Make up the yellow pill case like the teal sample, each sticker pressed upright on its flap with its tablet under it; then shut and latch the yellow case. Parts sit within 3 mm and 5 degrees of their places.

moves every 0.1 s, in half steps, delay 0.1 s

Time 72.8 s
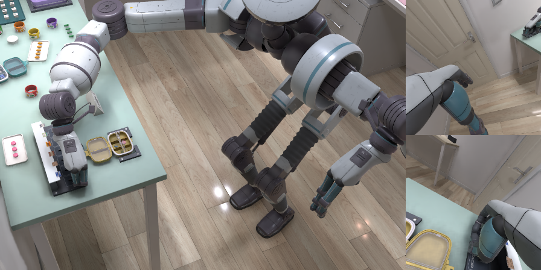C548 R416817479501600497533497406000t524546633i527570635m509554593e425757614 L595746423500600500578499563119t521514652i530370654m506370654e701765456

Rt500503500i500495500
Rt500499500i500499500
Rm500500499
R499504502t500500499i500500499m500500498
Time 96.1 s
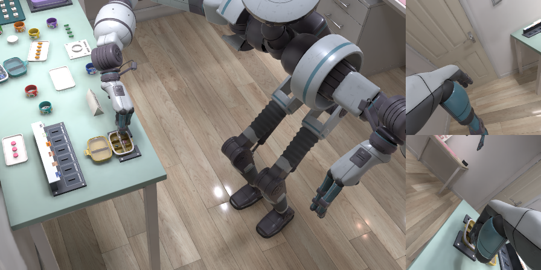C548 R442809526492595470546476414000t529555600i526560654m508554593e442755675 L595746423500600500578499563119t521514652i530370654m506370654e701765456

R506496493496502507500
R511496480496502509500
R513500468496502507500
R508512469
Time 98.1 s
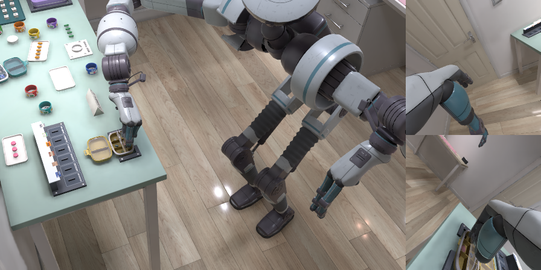C548 R449808512486593467546477414000t529554600i526560654m508554593e436757664 L595746423501600500578499563119t521514652i530370654m506370654e701765456

hold
hold
R500508500
R502516501
R501518502500502500500
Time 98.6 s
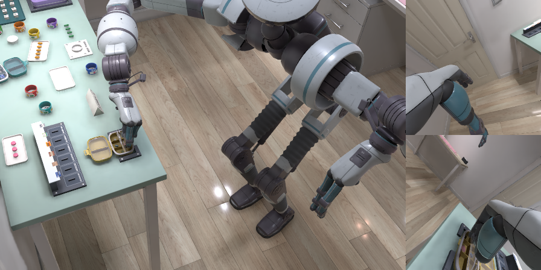C548 R449809512486593467546477414000t529554600i526560654m508554593e436757664 L595746423500600500578499563119t521514652i530370654m506370654e701765456

R499514502
R498508499
R495504497
R493500496
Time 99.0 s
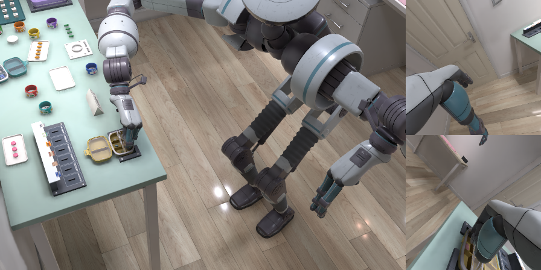C548 R449812512486593467545477414000t529554600i526560654m508554593e436758664 L595746423500600500578499563119t521514652i530370654m506370654e701765456

R492500498
R498494499
R502488501e499490504
R504484501e499488504
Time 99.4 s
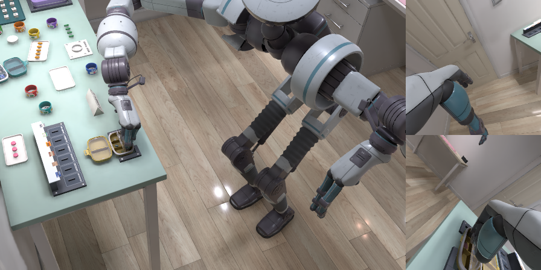C548 R448811512486593467545477414000t529554600i526560654m508554593e436757664 L595746423500600500578499563119t521514652i530370654m506370654e701765456

R502488501
R502494501
hold
hold
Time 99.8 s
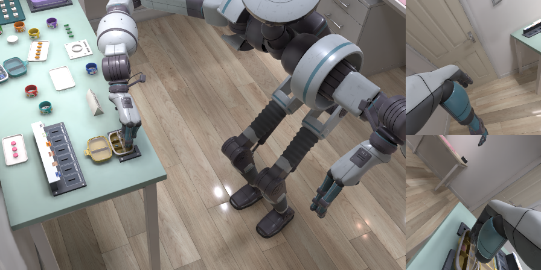C548 R448809512486593467545477414000t529554600i526560654m508554593e436756664 L595746423500600500578499563119t521514652i530370654m506370654e701765456

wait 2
R499510498
R497520495500498500500
R499522498
R498516499
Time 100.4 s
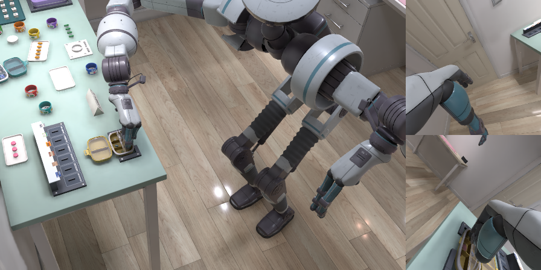C548 R448811512486593467546477414000t529554600i526560654m508554593e436758663 L595746423500600500578499563119t521514652i530370654m506370654e701765456

R501508504
R502500509
R502488509
R501476504
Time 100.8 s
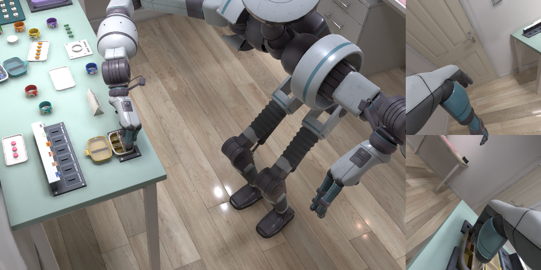C548 R448813513486593467546477414000t529554600i526560654m508554593e436758664 L595746423500600500578499563119t521514652i530370654m506370654e701765456

R500472500
R500478500
R500488500
hold
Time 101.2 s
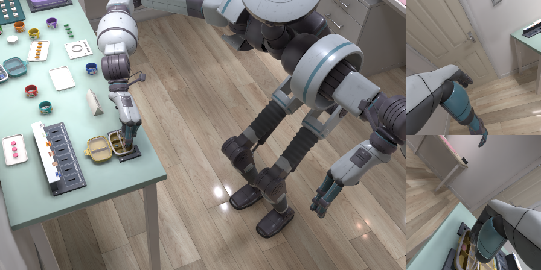C548 R448808513486593467546477414000t529554600i526560654m508554593e436756665 L595746423500600500578499563119t521514652i530370654m506370654e701765456

hold
R500500500
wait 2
R499496502501500496500
R499492502503500490500
R495484503503500480500
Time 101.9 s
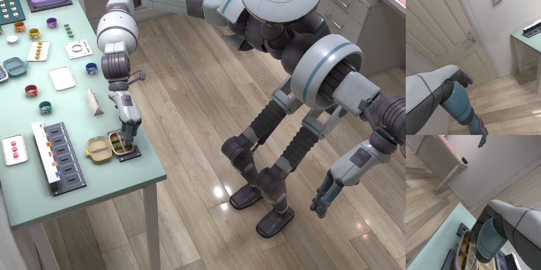C548 R449807513488594467546476414000t529554600i526560654m508554593e436756665 L595746423500600500578499563119t521514652i530370654m506370654e701765456

R493480502505500472500
R491478502507498467500e496500493
R490478499507498467500e493500486
R479486494504498478500e493500486
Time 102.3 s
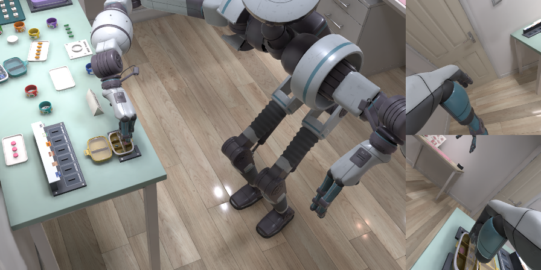C548 R448803514506595471541471414000t529554600i526560654m508554593e436756663 L595746423500600500578499563119t521514652i530370654m506370654e701765456

R472496488
R480506491501500498500
R494512498
R507510504
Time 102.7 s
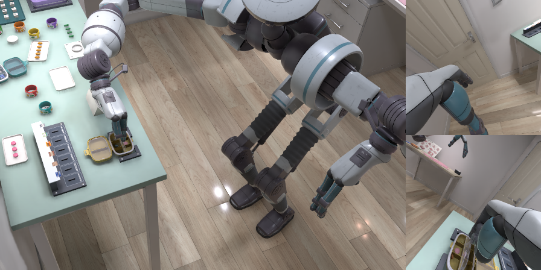C548 R444803512513595472540469413000t529554600i526560654m508554593e435757661 L595746423500600500578499563119t521514652i530370654m506370654e701765456

R514506508
R518508509
R516508508
R505500503
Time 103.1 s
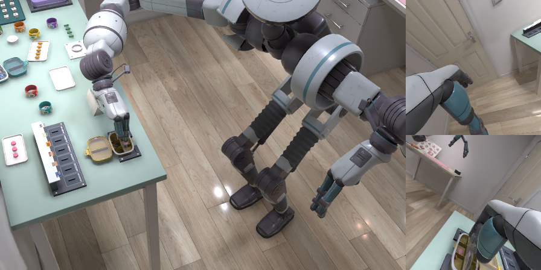C548 R447803514513595472539469413000t529554600i526560654m508554593e435757663 L595746423500600500578499563119t521514652i530370654m506370654e701765456

R494490498
R487490493
R486500492
R491508496
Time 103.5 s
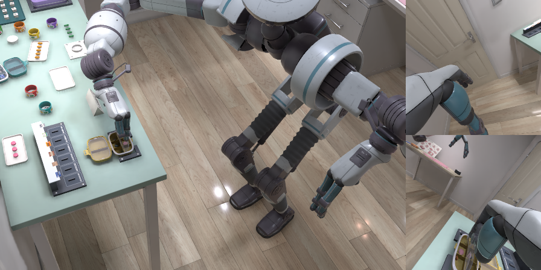C548 R446802513513595472539469413000t529554600i526560654m508554593e435758661 L595746423500600500578499563119t521514652i530370654m506370654e701765456

R498512499
R507514504
R511514505
R513514506
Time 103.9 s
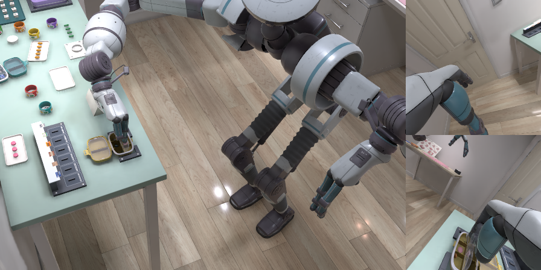C548 R446805513513595472539469413000t529554600i526560654m508554593e435758662 L595746423500600500578499563119t521514652i530370654m506370654e701765456

R513516506
R509516504
R503514503
hold
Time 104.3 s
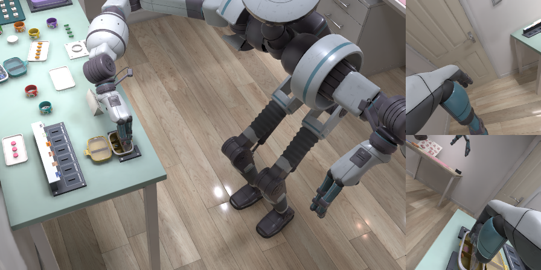C548 R448808514513595472539469413000t529554600i526560654m508554593e436759663 L595746423500600500578499563119t521514652i530370654m506370654e701765456

hold
hold
R500508500
R500516500
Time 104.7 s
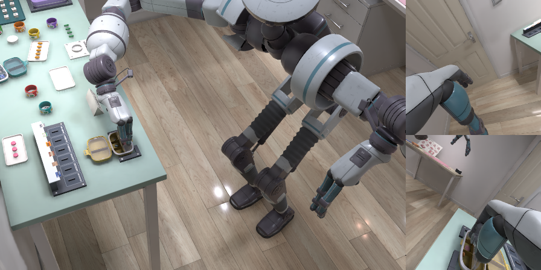C548 R448809514513595472539469413000t529554600i526560654m508554593e436760663 L595746423500600500578499563119t521514652i530370654m506370654e701765456

R500522500e500500500
R500524500
hold
hold
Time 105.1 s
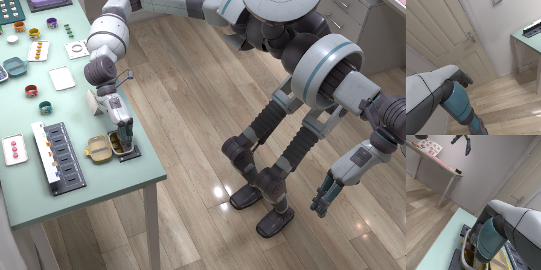C548 R448810514513595471539469414000t529554600i526560654m508554593e436760663 L596746423500600500578500563119t521514652i530370654m506370654e701765456

hold
hold
hold
R499502502502502501500
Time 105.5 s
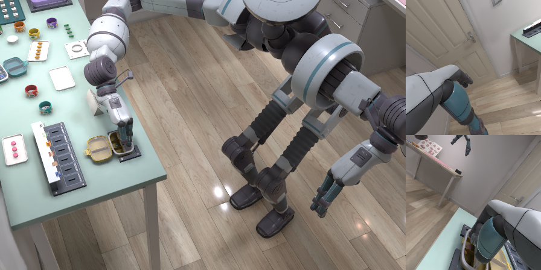C548 R448810514513595471539468414000t529554600i526560654m508554593e436760663 L596746423500600500578499563119t521514652i530370654m506370654e701765456

R499482504
R490456508
R479440511
R465460516
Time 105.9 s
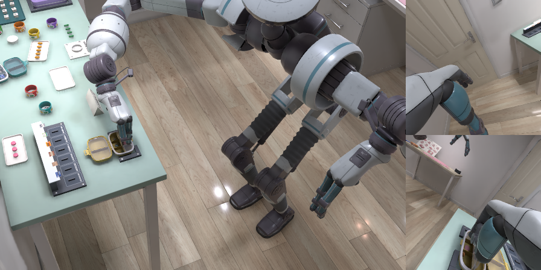C548 R447805515513595472539469413000t529554600i526560654m508554593e436757665 L595746423501600500578499563119t521514652i530370654m506370654e701765456

R460490516500502500500
R470512511
R488514505
R503508503
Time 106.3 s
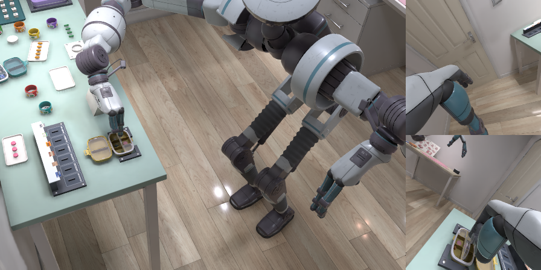C548 R441803518513595472538469413000t529554600i526560654m508554593e437758666 L595746423500600500578499563119t521514652i530370654m506370654e701765456

R509506504e501494504
R515506506e502492507
R517508507
R519510507
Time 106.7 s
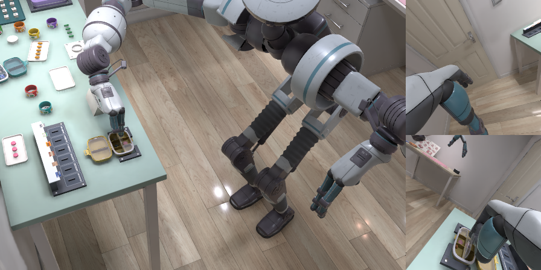C548 R443803519512595472538469413000t529554600i526560654m508554593e438756668 L596746423500600500578499563119t521514652i530370654m506370654e701765456

R515510506
R506502502
R495492497
R487490494
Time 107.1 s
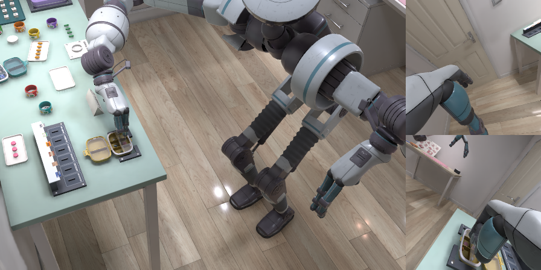C548 R445803520512595472538469413000t529554600i526560654m508554593e438756668 L595746423500600500578499563119t521514652i530370654m506370654e701765456

R485498494
R491508496
R500514500
R508516502
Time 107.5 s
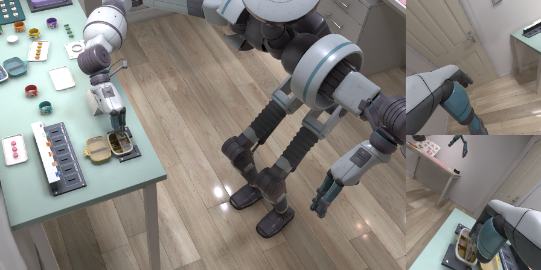C548 R442804519512595472538469413000t529554600i526560654m508554593e438757667 L595746423500600500578499563119t521514652i530370654m506370654e701765456

R511514505
R513514506
R513514506
R509516504
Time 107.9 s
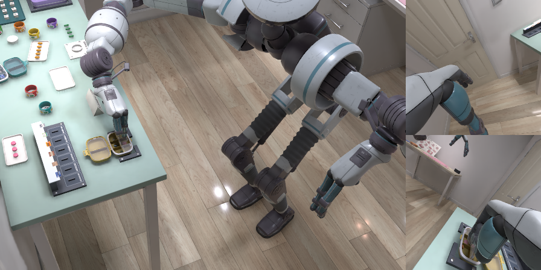C548 R445806520512595472538469413000t529554600i526560654m508554593e438758668 L595746423500600500578499563119t521514652i530370654m506370654e701765456

R503514503
hold
R500502500
hold
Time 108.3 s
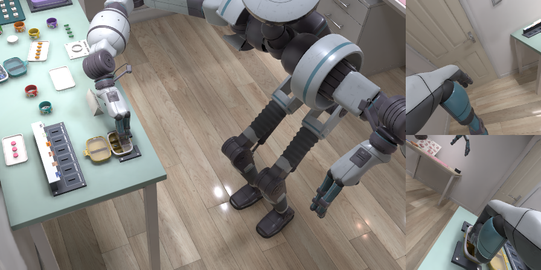C548 R446809520512595472538469413000t529554600i526560654m508554593e439758669 L595746423500600500578499563119t521514652i530370654m506370654e701765456

hold
hold
R499496498
R497494497
R495498497
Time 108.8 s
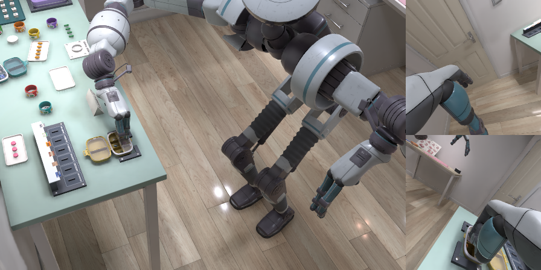C548 R445808520512595472538469413000t529554600i526560654m508554593e438758668 L595746423500600500578499563119t521514652i530370654m506370654e701765456

R495506497
hold
hold
hold
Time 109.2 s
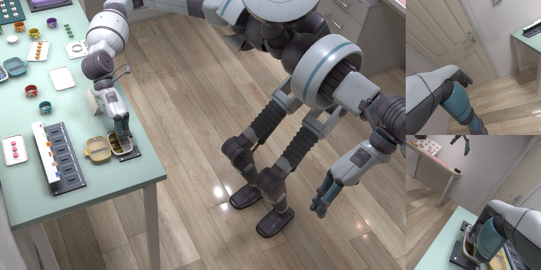C548 R445809520512595472538469413000t529554600i526560654m508554593e438759668 L595746423500600500578499563119t521514652i530370654m506370654e701765456

R500508500
R500516500
R500520500e499500498
R500524500
R500524500
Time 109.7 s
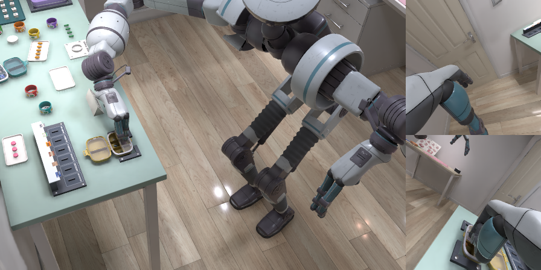C548 R445810520512595471538469413000t529554600i526560654m508554593e438759668 L596746424500600500578499563119t521514652i530370654m506370654e701765456

hold
hold
hold
R500504500502496501500
R497486503502492501500
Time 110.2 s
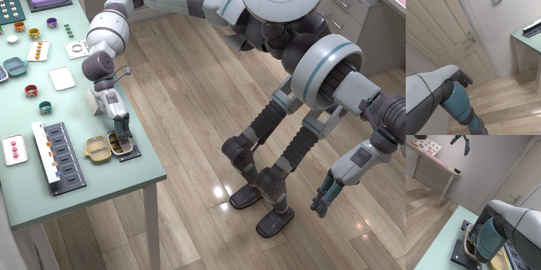C548 R445810520513595471538468413000t529554600i526560654m508554593e438759668 L596746423500600500578499563119t521514652i530370654m506370654e701765456

R490460506
R481440509
R472456513
R467490516e502488507
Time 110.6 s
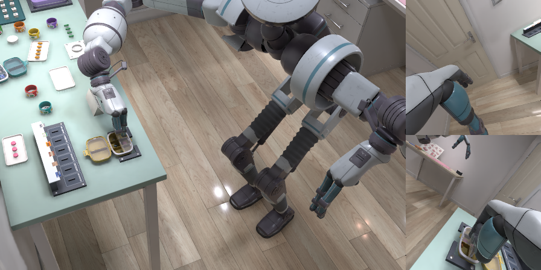C548 R442802521513595472541469414000t529554600i526560654m508554593e438757669 L595746423500600500578499563119t521514652i530370654m506370654e701765456

R475512510e501496502
R488514505
R507512504
R516506508
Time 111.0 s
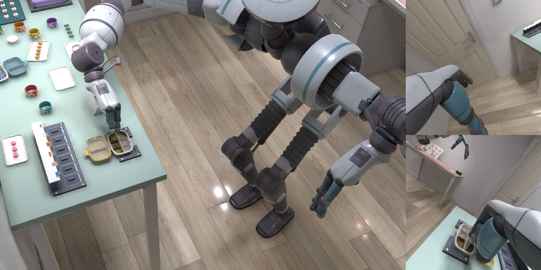C548 R438803523514595472541469414000t529554600i526560654m508554593e439757669 L595746423501600500578499563119t521514652i530370654m506370654e701765456

R520504509
R517502507
R506496502
R495490497
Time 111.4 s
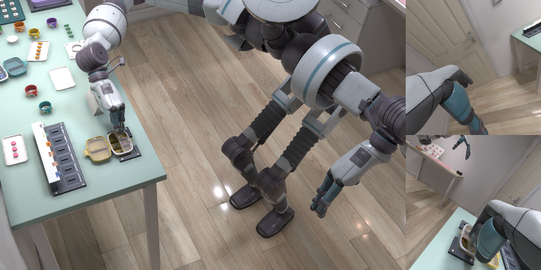C548 R442804525513595472541469414000t529554600i526560654m508554593e440756671 L595746423500600500578499563119t521514652i530370654m506370654e701765456

R485492494
R486500492
R491508496
R500514500
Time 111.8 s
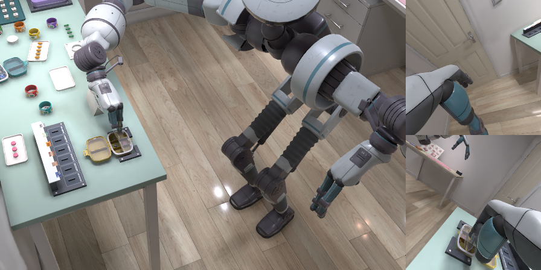C548 R439803523513595472541469414000t529554600i526560654m508554593e439757670 L595746423500600500578499563119t521514652i530370654m506370654e701765456

R507514504
R511514505
R513514506
R511516505
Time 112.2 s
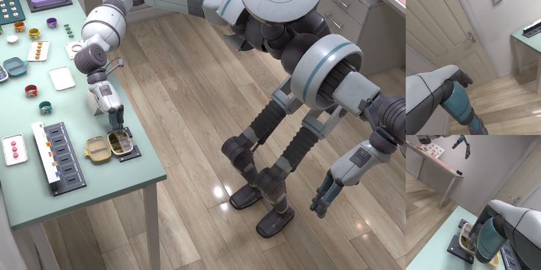C548 R441806524513595472541469414000t529554600i526560654m508554593e439758671 L595746423500600500578499563119t521514652i530370654m506370654e701765456

R507514504
R503512503
R502508501
R502504501
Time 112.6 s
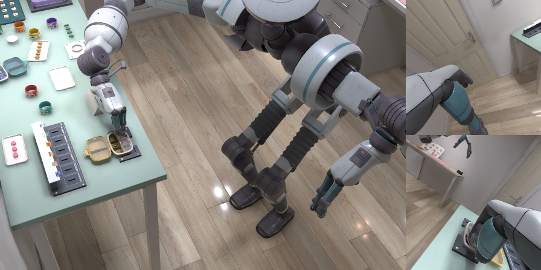C548 R442809525513595472541469414000t529554600i526560654m508554593e440758671 L595746423500600500578499563119t521514652i530370654m506370654e701765456

hold
hold
hold
R500508500
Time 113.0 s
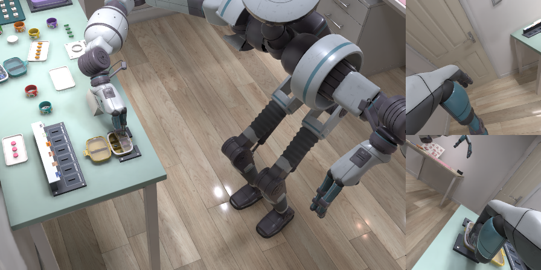C548 R442809525513595472541469414000t529554600i526560654m508554593e440758671 L595746423500600500578499563119t521514652i530370654m506370654e701765456

R500516500
R500522500
R498524499
R498522499
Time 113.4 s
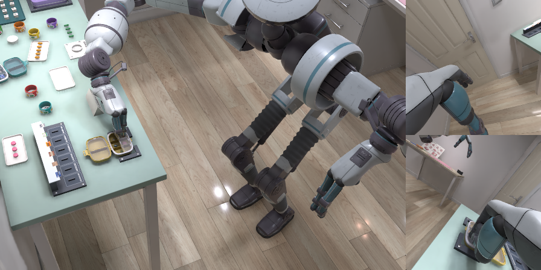C548 R442810525513595472541469414000t529554600i526560654m508554593e440759671 L596746423500600500578499563119t521514652i530370654m506370654e701765456

hold
hold
R500510500e499496498
R500498500e498490499
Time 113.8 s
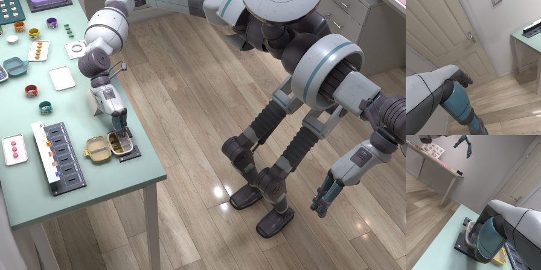C548 R442810525514595471541468414000t529554600i526560654m508554593e440759672 L596746423500600500578499563119t521514652i530370654m506370654e701765456

R496482501e499488502
R489468503e499488502
R480470499
R477486494
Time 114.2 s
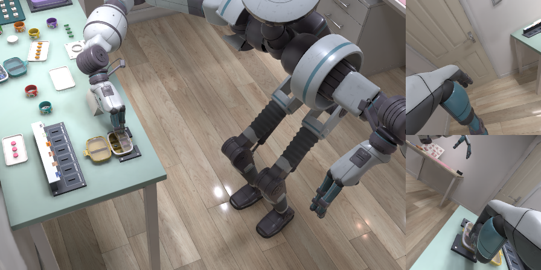C548 R440806525513595472541469414000t529554600i526560654m508554593e440757672 L595746423500600500578499563119t521514652i530370654m506370654e701765456

R474496487
R474500487
R480502489
R484506492
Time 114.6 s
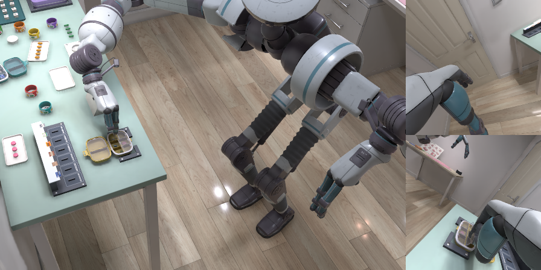C548 R435805523514595472541469414000t529554600i526560654m508554593e438758668 L595746423500600500578499563119t521514652i530370654m506370654e701765456

R488510491
R490516489
R494516490
R497514495
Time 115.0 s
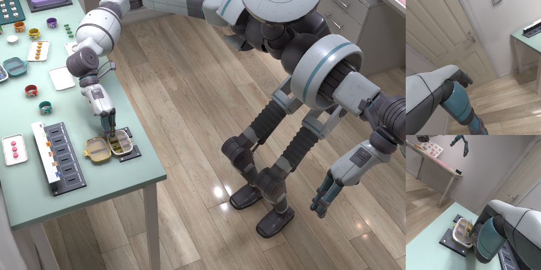C548 R433808521514595472541469414000t529554600i526560654m508554593e437759666 L595746423500600500578499563119t521514652i530370654m506370654e701765456

R498508499
hold
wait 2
R498496499
R496492499
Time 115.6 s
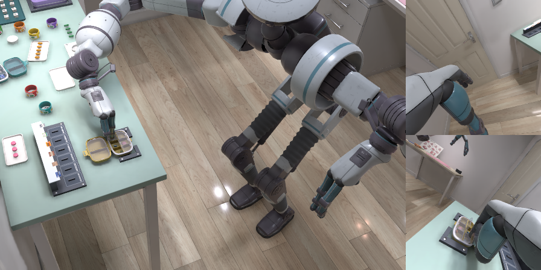C548 R433809521513595472541469414000t529554600i526560654m508554593e437760666 L595746423500600500578499563119t521514652i530370654m506370654e701765456

R496498501
R498506501
hold
hold
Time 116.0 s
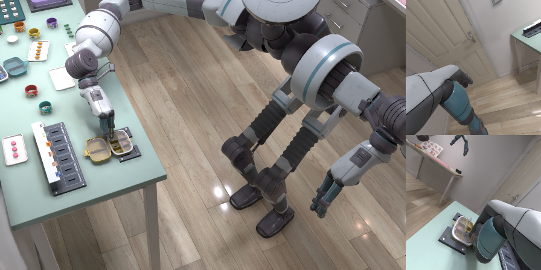C548 R433809521513595472541469414000t529554600i526560654m508554593e437760666 L595746423500600500578499563119t521514652i530370654m506370654e701765456

hold
R500508500
R500516500
R500522500e500500500
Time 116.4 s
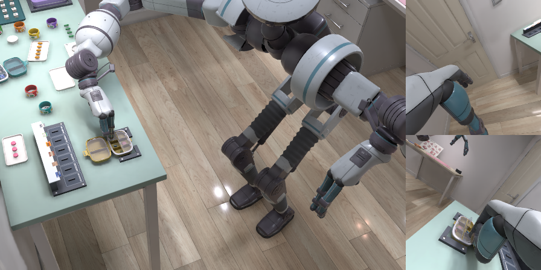C548 R432809521513595472541469414000t529554600i526560654m508554593e437760666 L595746423500600500578499563119t521514652i530370654m506370654e701765456

R500524500
R500524500
hold
hold
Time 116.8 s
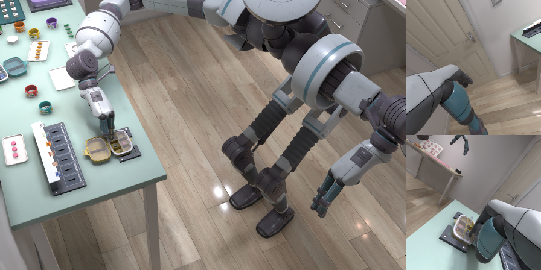C548 R432810521513595471541468414000t529554600i526560654m508554593e437760666 L596746424500600500578500563119t521514652i530370654m506370654e701765456

R501506502
R505490505
R525480517
R545474524
